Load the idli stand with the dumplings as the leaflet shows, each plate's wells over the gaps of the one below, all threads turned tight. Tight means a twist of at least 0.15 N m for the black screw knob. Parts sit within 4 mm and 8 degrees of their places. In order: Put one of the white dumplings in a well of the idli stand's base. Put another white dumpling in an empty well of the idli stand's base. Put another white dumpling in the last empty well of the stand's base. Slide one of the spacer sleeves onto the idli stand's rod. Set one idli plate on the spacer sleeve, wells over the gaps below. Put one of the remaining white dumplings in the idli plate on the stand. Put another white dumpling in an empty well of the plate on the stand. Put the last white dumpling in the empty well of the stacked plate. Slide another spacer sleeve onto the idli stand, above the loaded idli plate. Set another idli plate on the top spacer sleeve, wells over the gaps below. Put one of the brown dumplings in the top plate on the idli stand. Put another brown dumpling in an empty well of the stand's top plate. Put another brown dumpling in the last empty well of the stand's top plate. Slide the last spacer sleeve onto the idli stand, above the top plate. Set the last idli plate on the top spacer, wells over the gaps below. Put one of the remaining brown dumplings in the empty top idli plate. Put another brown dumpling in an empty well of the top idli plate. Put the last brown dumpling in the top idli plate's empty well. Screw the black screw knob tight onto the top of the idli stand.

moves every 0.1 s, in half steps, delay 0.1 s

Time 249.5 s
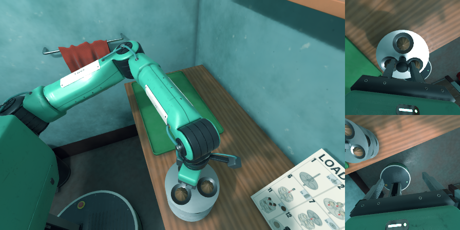C548 R485602244499600500515500401110e458562155 L510628301500600500469500405042e461571381

L497498503501392498500
L496498502501390498500
L496498502500390500500
L499498502500392500500
L499498502500392500500
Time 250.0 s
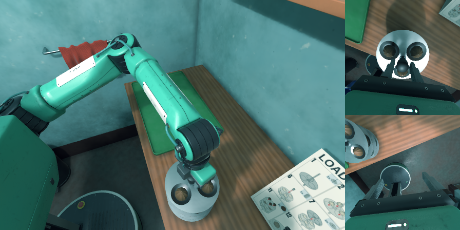C548 R485602244499600500515500401110e458562155 L510628301500600500566500425042e459565380

L497498500500392500500
L496498502500400500500e495474488
L499496502501438498500
L499498502500478500500
hold
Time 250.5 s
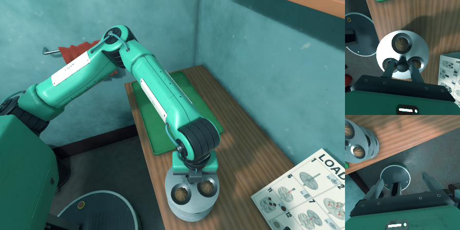C548 R485602244499600500515500401110e458562155 L510628301500600500600500502042e457558377

L497498503500500500500
hold
L497498500500500500478
hold
hold
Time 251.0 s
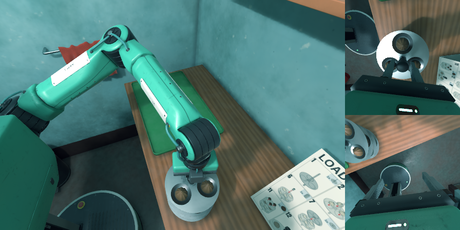C548 R485602244499600500515500401110e458562155 L510628301500600500600500504038e457558377

hold
L497498503500508500500
L497500503500546500500
L497502503498586499500
L499502502498606499500
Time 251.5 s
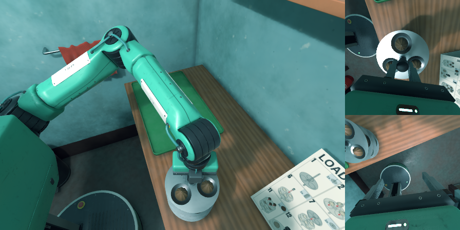C548 R485602244499600500515500401110e458562155 L510628301500600500599500490031e458559378

L499504502500610500500
L499506502499610502500
L499506502499610502500
L499506502499610502500
L499506502499610502500e506522502
